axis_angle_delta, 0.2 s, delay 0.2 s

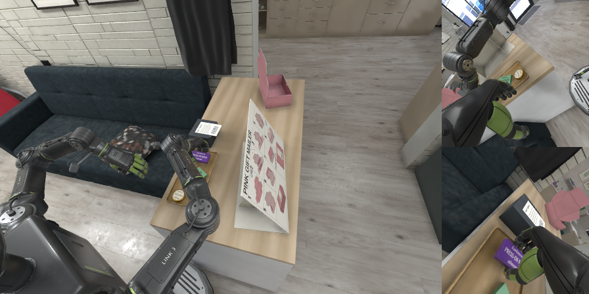R 608 59 39, 6 -16 -98, 94 33 1, 45, tips 15 15 124, 21 75 125, 4 75 125, -13 74 121, -28 72 109. L 364 190 112, 8 5 -100, -34 94 2, 75, tips 15 -4 124, 21 -93 125, 4 -94 125, -13 -95 122, -28 -96 106. Base. Camera 250 -442 761, 47 46 -75, 57 -81 -13

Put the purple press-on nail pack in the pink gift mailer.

right position: -5.8 -3.9 4.7; rotation: -0.01 -0.01 1.00 8.0; gripper: 3.1; thumb: 0.0 1.0 -0.1; index: 0.0 -0.4 0.0; middle: 0.0 -0.4 -0.1; ring: 0.0 -0.1 0.0; little: 0.0 0.0 0.0
left position: -0.1 0.0 0.0; gripper: 6.6; thumb: 0.0 -0.5 0.0; index: 0.0 0.4 0.0; middle: 0.0 0.4 0.0; ring: 0.0 0.6 0.0; little: 0.0 0.6 0.2
base: 0.0 0.0 0.0
